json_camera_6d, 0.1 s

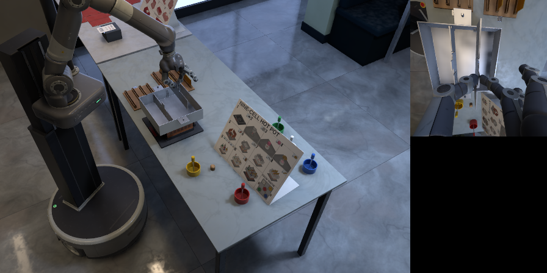R -145 -264 1800, 10 63 77, 86 -45 25, 0, tips 0 -12 175, 30 95 176, 0 9 178, -30 96 176. Base. Camera 2199, 0 -69 -73
{"arm": {"position": [-0.145, -0.264, 1.800], "rotation": [-0.508, -0.635, 0.582, 0.856, -0.450, 0.255], "gripper": 0.000, "thumb": [0.000, -0.012, 0.175], "index": [0.030, 0.095, 0.176], "middle": [0.000, 0.009, 0.178], "ring": [-0.030, 0.096, 0.176]}, "base": [0.000, 0.000, 0.000]}

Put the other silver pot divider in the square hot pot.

{"arm": {"position": [-0.146, -0.248, 1.817], "rotation": [-0.507, -0.631, 0.587, 0.856, -0.451, 0.254], "gripper": 0.000, "thumb": [0.000, -0.001, 0.171], "index": [0.030, 0.095, 0.176], "middle": [0.000, -0.009, 0.170], "ring": [-0.030, 0.096, 0.176]}, "base": [0.000, 0.000, 0.000]}
